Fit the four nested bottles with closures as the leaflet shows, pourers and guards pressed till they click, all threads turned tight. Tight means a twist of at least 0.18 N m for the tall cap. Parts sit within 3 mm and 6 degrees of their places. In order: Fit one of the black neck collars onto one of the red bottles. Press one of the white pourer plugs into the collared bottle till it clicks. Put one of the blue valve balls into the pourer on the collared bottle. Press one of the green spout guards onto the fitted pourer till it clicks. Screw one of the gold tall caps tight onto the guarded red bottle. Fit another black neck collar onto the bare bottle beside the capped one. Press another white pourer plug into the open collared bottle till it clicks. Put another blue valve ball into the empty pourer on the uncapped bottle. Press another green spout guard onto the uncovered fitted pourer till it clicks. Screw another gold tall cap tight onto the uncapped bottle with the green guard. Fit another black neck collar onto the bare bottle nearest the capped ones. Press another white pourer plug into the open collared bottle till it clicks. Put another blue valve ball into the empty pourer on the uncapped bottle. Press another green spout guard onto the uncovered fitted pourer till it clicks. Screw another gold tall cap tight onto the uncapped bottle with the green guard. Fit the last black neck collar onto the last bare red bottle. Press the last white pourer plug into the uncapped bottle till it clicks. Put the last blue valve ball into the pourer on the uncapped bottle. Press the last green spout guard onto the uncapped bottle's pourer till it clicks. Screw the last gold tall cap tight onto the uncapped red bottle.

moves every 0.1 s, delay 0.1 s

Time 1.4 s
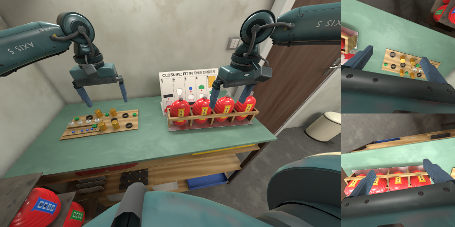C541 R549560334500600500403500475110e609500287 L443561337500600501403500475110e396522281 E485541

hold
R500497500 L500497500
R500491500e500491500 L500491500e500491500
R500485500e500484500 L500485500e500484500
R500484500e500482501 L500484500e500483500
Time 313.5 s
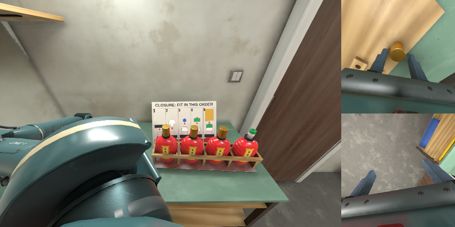C533 R613565217500600501445500583110e589502146 L395636364500600500543500410048e397553295 E556532

L501510500
L500507500
L500505500
L500503500
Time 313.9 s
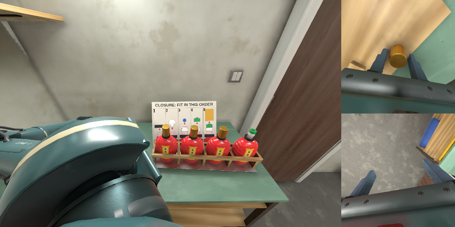C533 R613565217500600501445500583110e589502146 L395640364500600500543500410048e397554296 E556532

hold
hold
L500500500500500500482
hold
hold
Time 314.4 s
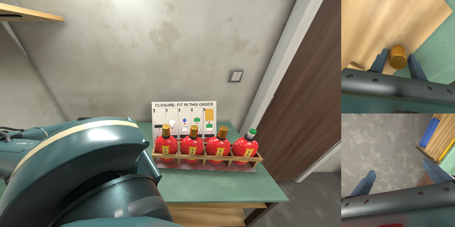C533 R613565217500600501445500583110e589502146 L395641364500600500543500410042e397554296 E556532

hold
hold
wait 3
L500488500e498495495
L502475500e497490492
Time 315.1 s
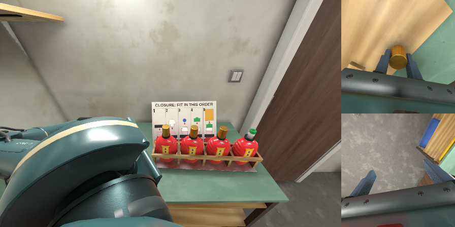C533 R613565217500600500445500583110e589502146 L395640364500600500543500410035e397553296 E556532

L514465499500496500500e497485492
L526462498500492500500e497480491
L534461498500487500500e498482495
L538459498500482500500e498483496
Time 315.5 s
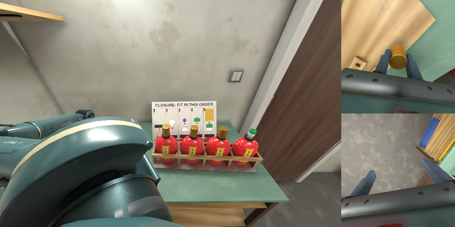C533 R613564217500600500445500583110e589502146 L402625364500600500549500413035e396546292 E556532

Re500500501 L540459498500480500500e500484499
L541462497500480500500e501486503
L543462498500480499500e501489505
L544464498499481499500e502490510
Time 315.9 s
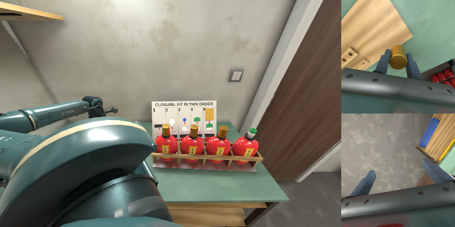C533 R613564217500600500445500583110e589501146 L419608363500600501572501431035e396539293 E556532

L545466498499481499500e503490514
L546468497500480500500e504494517
L547469498500480500500
L548471498500480500500
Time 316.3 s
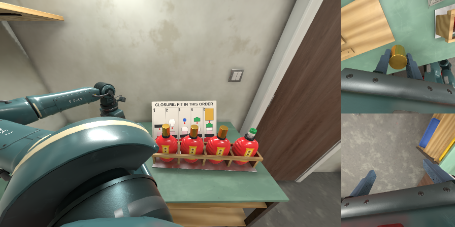C533 R613564217500600500445500583110e589502146 L438593362500600501588501453035e397536300 E556532

L550473498499480500500
L551475497500480499500
L552478497500480499500e517501538
L552480497500480500500e522505543
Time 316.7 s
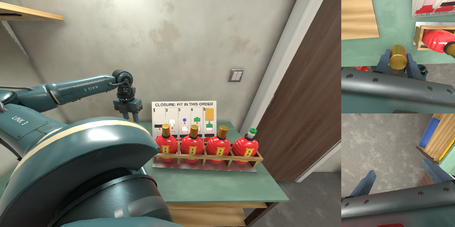C533 R613564217500600500445500583110e589502146 L459582361500600501598500480035e403534314 E556532

L553482498500480500500
L554484497500480499500
L555486497500480499500
L555489497500480500500
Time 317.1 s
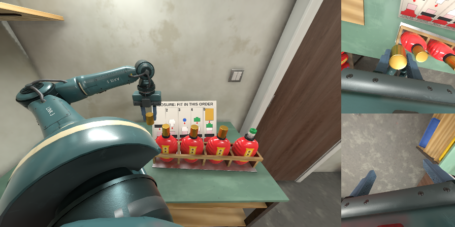C533 R613564217500600501445500583110e589502146 L482574359500600501600500509035e416537334 E556532

L556491497500480500500
L557493497500480500500
L557495497500480499500
L557496497500480499500
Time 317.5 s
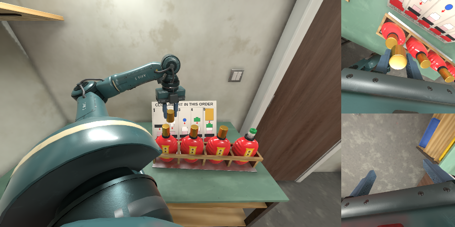C533 R613564217500600500445500583110e589502146 L506571358500600500593500537035e439543350 E556532

L557497497500480500500e558510521
L557499497500481500500e556500515
Re500498500 L557501497500481500500e552490509
Re499499500 L557502496500480499500e549484505
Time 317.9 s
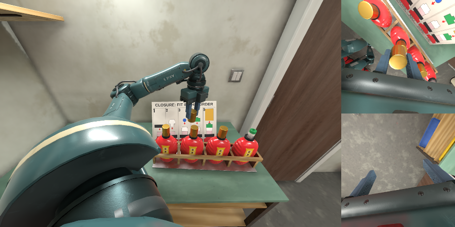C533 R614565217500600500445500583110e589502146 L530571357500600500579500561035e464545357 E556532

L557502497501480499500e547481501
L557503497501481499500e547478497
L557503497500481499500e548485494
L557503497500480499500e552490490
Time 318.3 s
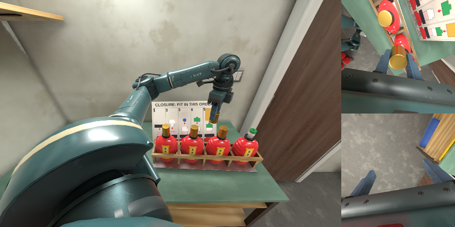C533 R613564217500600500445500583110e589501146 L554570355500600500559500581035e484535356 E556532

L557505497500480499500
L557505498500481499500
L557504498500481499500
L555504497500481500500
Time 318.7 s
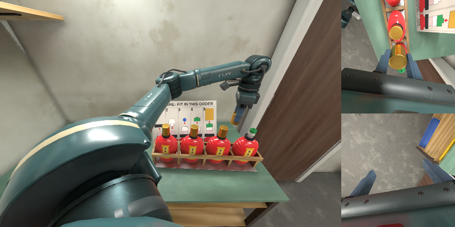C533 R613564217500600500445500583110e589501146 L578572354500600500533500594035e508533348 E556532

L547504498501484500500
L537503499501488499500
L521506500
L507509501500498499500
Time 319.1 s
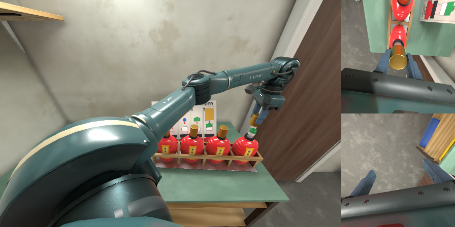C533 R613564217500600500445500583110e588501146 L596573353500600500513500599035e524532337 E556532

hold
hold
L500500500
hold
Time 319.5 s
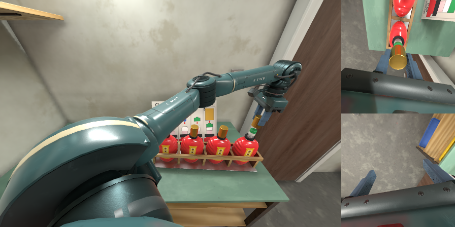C533 R613564217500600501445500583110e589501146 L596575353500600500512500599035e524533337 E556532

hold
L499502500
L499505500
L500506501
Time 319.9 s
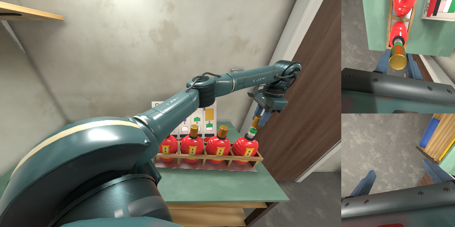C533 R613564217500600501445500583110e589501146 L596576353501600500512500599035e524534337 E556532

L500505501
L500505500
L500506499
L500506499
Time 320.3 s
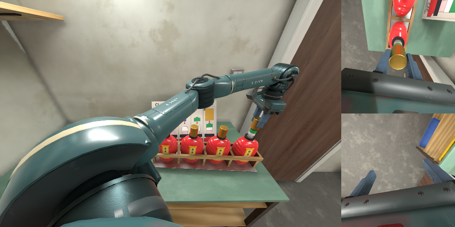C533 R613564217500600501445500583110e589501146 L596578353501600500512500599035e524535338 E556532

L500505500
L500505500
L500505500
L500505500
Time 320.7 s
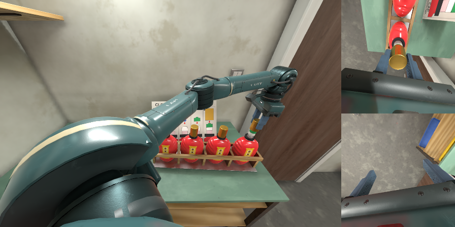C533 R613564217500600501445500583110e589501146 L596580353500600500512500599035e523536338 E556532

L500505500
L500505500
L500505500
L500506500
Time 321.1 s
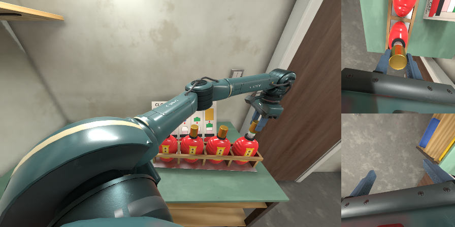C533 R613564217500600501445500583110e589501146 L596583353501600500512500599035e523537338 E556532

L500506500
L500505500
L500505500
L500505500
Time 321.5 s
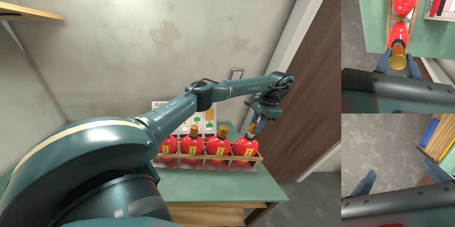C533 R613564217500600501445500583110e589501146 L596585353500600500512500599035e523538339 E556532

L500505500
L500505500
L500505500
L500505500
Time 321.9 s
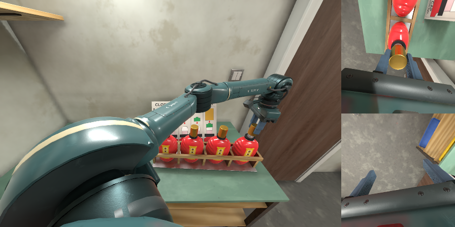C533 R613564217500600501445500583110e589501146 L596587353501600500512500599035e523539339 E556532

L500506500
L500506500
L500505500
hold
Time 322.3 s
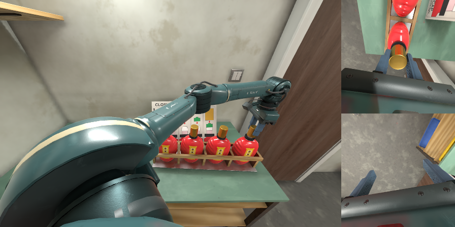C533 R613564217500600501445500583110e589501146 L596589353501600500512500599035e522541339 E556532

L500502500
hold
L500500500
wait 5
L500501500500523501500
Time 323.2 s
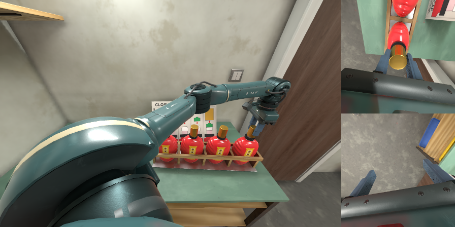C533 R613564217500600501445500583110e589501146 L596589353501600500512500599035e522541339 E556532

L500501500500546501500
L500502500500556501500
L500502500500557500500
L499502500500557500500
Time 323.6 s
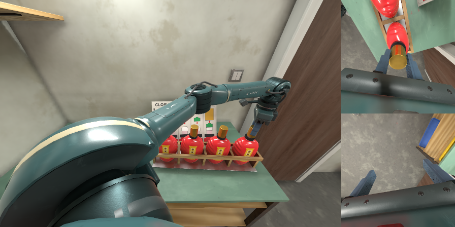C533 R614564217500600501445500583110e589501146 L596589353500600500568500573035e523541339 E556532

L500502500500557501500
L500502500500557501500
L500502500500558500500
L499502500500557500500
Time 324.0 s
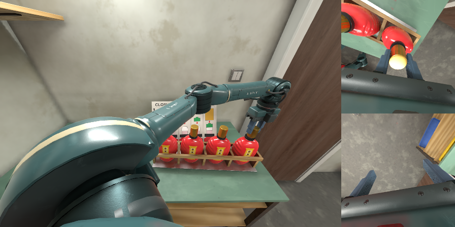C533 R613564217500600501445500583110e589501146 L596589353500600500600500499035e523541339 E556532

L499502500500557500500
L500502500500557500500
L500502501500557500500
L500502500500557500500
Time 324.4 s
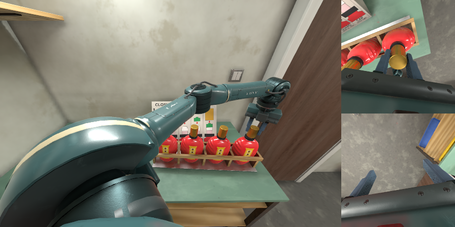C533 R613564217500600501445500583110e589501146 L596590353500600500574500433035e523541339 E556532

L500502500500557500500
L500502500500557500500
L500502500500557500500
L499502500500557500500
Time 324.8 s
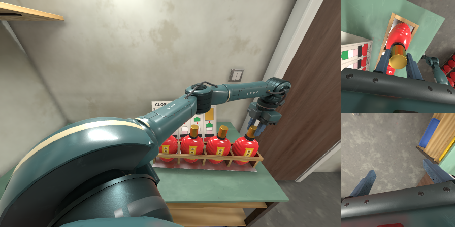C533 R613564217500600501445500583110e589501146 L596590353500600500491500400035e523540339 E556532

L499502501500557500500
L500502501500557500500
L500502501500557500500
L500502500500557500500
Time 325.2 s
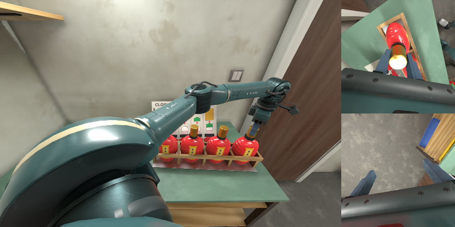C533 R614564217500600501445500583110e589501146 L596590353500600500421500439035e523540339 E556532

L500502500500558500500
L500502501500558500500
L500502501500557500500
L500502501500557501500
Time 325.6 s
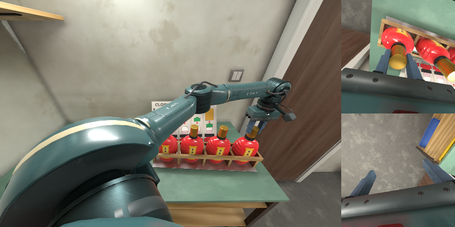C533 R614564217500600501445500583110e589501146 L597590353500600501400500508035e523540339 E556532

L500502500500557501500
L499502500500557500500
L499502500499554500500
L500502500500534501500
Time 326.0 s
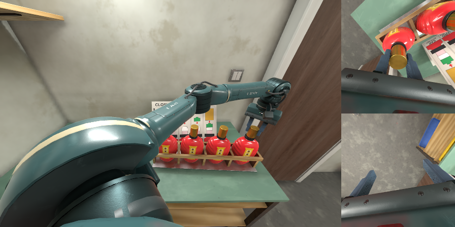C533 R613564217500600501445500583110e589501146 L596590353501600501446500584035e522540339 E556532

L500501500500510501510
L500501500500479500509
L500501500500456500500
L500500500500445500500
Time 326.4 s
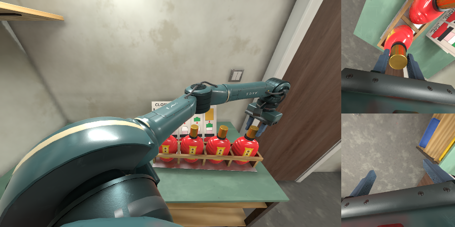C533 R613564217500600501445500583110e589501146 L596590353501600501445500584044e522541339 E556532

L500499500500443500500
L500500500500442500500
L500500500500443500500
L500500500500443500500
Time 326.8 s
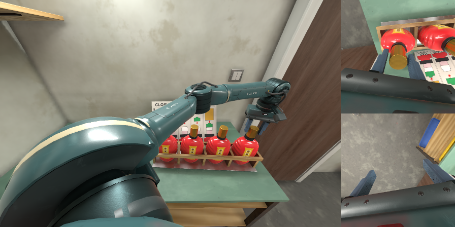C533 R613564217500600501445500583110e589501146 L596590353500600500401500516044e523541339 E556532

L500500500500443500500
L500500500500443500500
L500500500500443499500
L500500500500443499500
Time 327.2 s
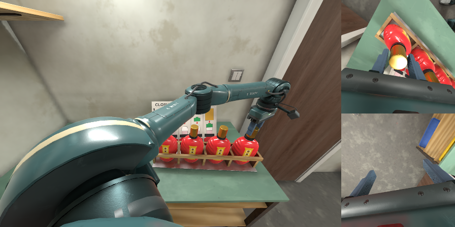C533 R613564217500600501445500583110e589501146 L596590353500600500421500439044e523541339 E556532

L500500500500443500500
L500500500500443500500
L500500500500443500500
L500500500500443500500
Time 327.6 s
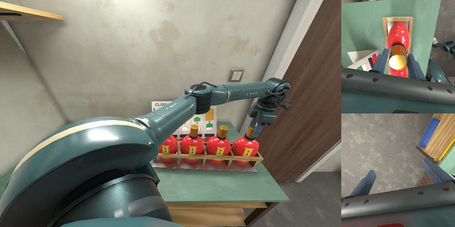C533 R613564217500600501445500583110e589501146 L596590353501600500492500400044e522541339 E556532

L500500500500443500500
L500500500500443500500
L500500500500443500500
L500500500500442500500
